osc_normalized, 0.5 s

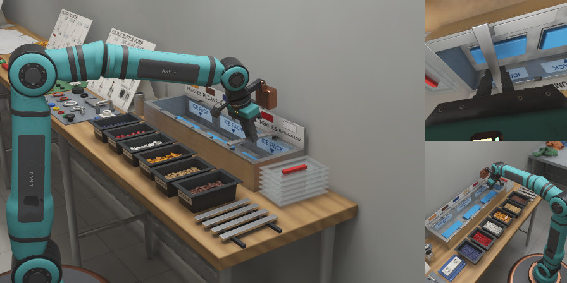R 546 475 122, 17 29 -94, -86 51 0, 19. Camera 1153 -1058 782, -40 83 -38, 90 43 -1

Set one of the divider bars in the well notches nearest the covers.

[0.003, 0.019, -0.008, 0.000, 0.000, 0.000, 0.81]
